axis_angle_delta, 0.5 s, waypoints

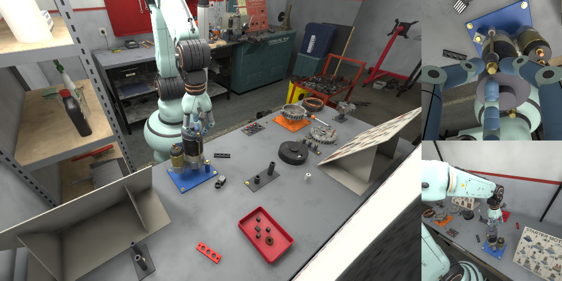R 339 -56 260, 0 0 -100, -76 -65 0, 22, tips 0 -18 147, 16 9 147, -18 10 147. Base. Camera 802 -302 658, -64 41 -65, 55 84 -1

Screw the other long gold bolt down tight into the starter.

position: 0.0 0.0 0.2; rotation: 0.00 -0.03 1.00 2.8; gripper: 2.0; thumb: 0.0 0.0 0.0; index: 0.0 0.0 0.0; middle: 0.2 -0.1 -0.1
base: 0.0 0.0 0.0
